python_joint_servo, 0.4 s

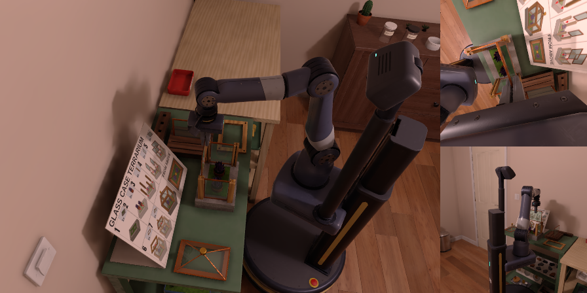R joints -41 23 67 0 90 -74, 403 294 276, 1 0 -100, 91 42 1, 3. Torso joints 445. Base. Camera 8 924 1143, 30 -57 -77, -85 -52 5
arm.servo_j([-0.711, 0.397, 1.169, -0.008, 1.572, -1.297])
arm.gripper.move(0.003)
torso.move(0.445)
base.move(0.000, 0.000, 0.000)

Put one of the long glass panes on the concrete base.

arm.servo_j([-0.712, 0.408, 1.252, -0.008, 1.479, -1.296])
arm.gripper.move(0.000)
